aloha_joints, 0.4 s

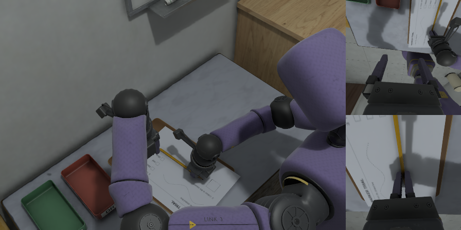R joints 73 2 -83 83 -138 86 72, 407 75 21, 26 3 -97, 12 -99 0, 6. L joints 136 60 -100 99 107 -103 40, 399 242 279, 0 0 -100, 0 -100 0, 68. Torso joints 102. Camera -9 461 972, 50 -39 -77, -66 -75 -6
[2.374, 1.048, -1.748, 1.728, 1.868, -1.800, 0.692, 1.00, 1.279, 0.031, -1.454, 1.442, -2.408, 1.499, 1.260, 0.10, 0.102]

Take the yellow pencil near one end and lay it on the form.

[2.374, 1.047, -1.748, 1.728, 1.868, -1.800, 0.692, 1.00, 1.279, 0.030, -1.454, 1.440, -2.407, 1.500, 1.260, 0.36, 0.102]
